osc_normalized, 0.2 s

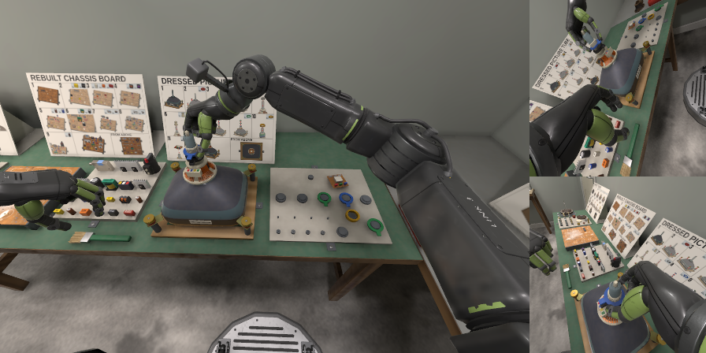R 469 187 224, -38 36 -85, 70 71 -1, 25, tips 15 18 125, 15 72 125, 7 44 67, -10 42 59, -21 41 54. L 305 390 169, 1 1 -100, -70 71 0, 41, tips 15 -19 124, 24 -75 125, 7 -75 125, -10 -40 66, -22 -40 59. Base. Head 2 47. Camera 101 5 525, 68 2 -73, 3 -100 0

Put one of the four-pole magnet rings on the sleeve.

[-0.002, -0.002, -0.034, 0.000, 0.000, 0.000, 0.80, 0.000, 0.000, 0.000, 0.000, 0.000, 0.000, 0.000, 0.000, 0.000, 0.000, 0.000, 0.000, 0.000, 0.000, 0.000, 0.000, 0.000, 0.000, 0.000, 0.000, 0.000, 0.15, 0.000, 0.000, 0.000, 0.000, 0.000, 0.000, 0.000, 0.000, 0.000, 0.000, 0.000, 0.000, 0.000, 0.000, 0.000, 0.000, 0.000, 0.000, 0.000, 0.000]
